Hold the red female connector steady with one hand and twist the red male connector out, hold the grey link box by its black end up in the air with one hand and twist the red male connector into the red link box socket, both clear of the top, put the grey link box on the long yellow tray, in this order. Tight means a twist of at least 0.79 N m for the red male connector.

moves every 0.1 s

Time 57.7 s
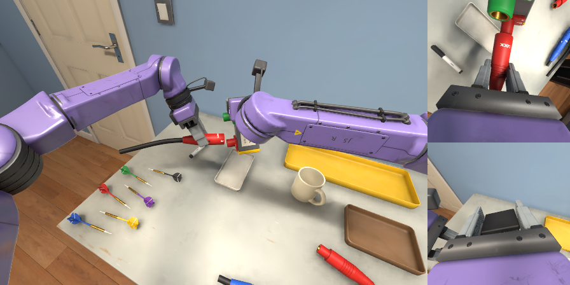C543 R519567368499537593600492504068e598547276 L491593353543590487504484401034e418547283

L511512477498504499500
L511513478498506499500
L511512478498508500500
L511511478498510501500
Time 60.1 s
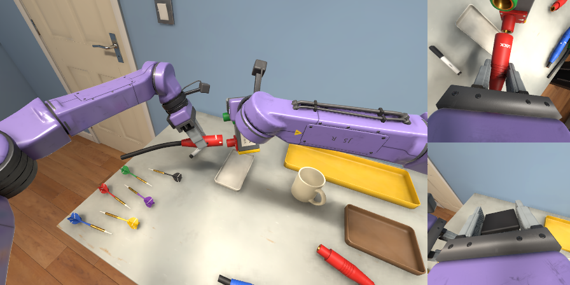C543 R519567368499537593600492504068e598547276 L490595352548587487503483401034e415550283

L505512476
L506510478
hold
hold
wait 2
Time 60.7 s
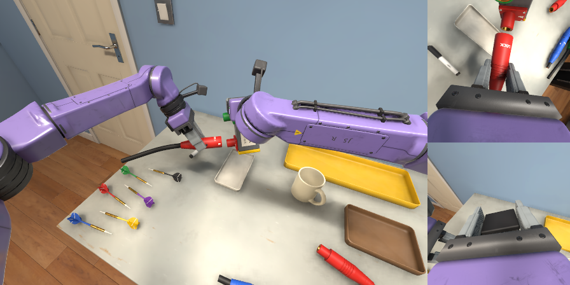C543 R519567368499537593600492504068e598547276 L490596352550586487503483402034e412551283

hold
L507507478
L506506477
L506506476
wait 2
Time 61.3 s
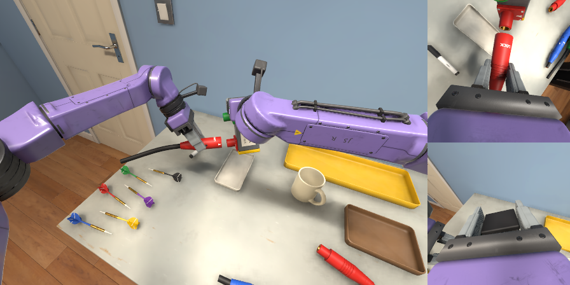C543 R519567368499537593600492504068e598547276 L490596351550586487503483402034e411551282

hold
hold
R501502493497500500500 L503507481
R501508489494501500500 L499506482499505503500
R502519482489501501500 L492505482499505504500
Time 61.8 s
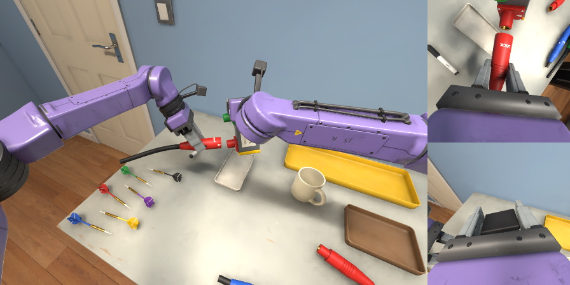C543 R519568367499539592600492504068e598547276 L489596351549586487503483402034e411550282

R502529476485501501500 L486504483498505505500
R502540469479501501500 L480504484498506506500
R502548463476502501500 L476504484497506506500
R502552460473502501500 L476504484497507507500
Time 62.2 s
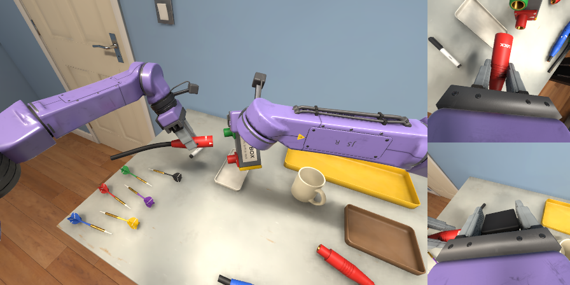C543 R520579360500555584600494504068e599548276 L482595352547587486503483401034e409549281

R502554457472502501500 L478505483
R502554457471502501500 L485505482497507506500
R503554456471502502500 L492507480
R503554456471502502500
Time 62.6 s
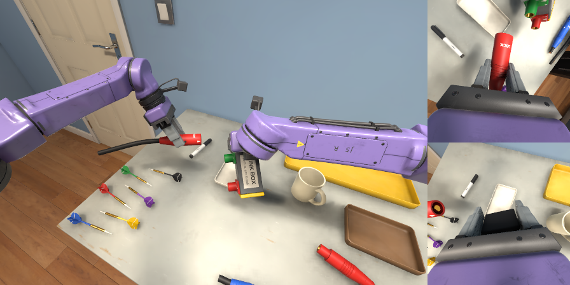C543 R520596348500576565600496503068e600551277 L473593353544589485502482402034e407548280

R503554455470502502500
R503553455470502501500
R502552455470502501500
R502550457471502501500
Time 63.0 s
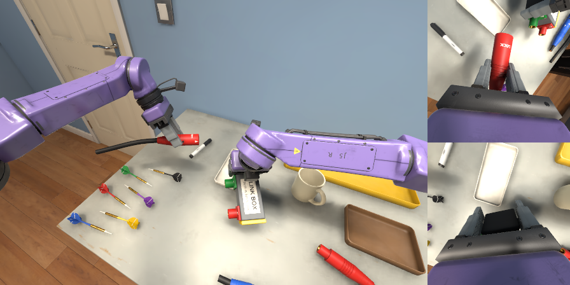C543 R521613336500592540600499502068e601557278 L472593353543589485502482402034e407548280

R502548461473501501500
R502543468477501501500
R502539475480501500500
R501534482484501500500
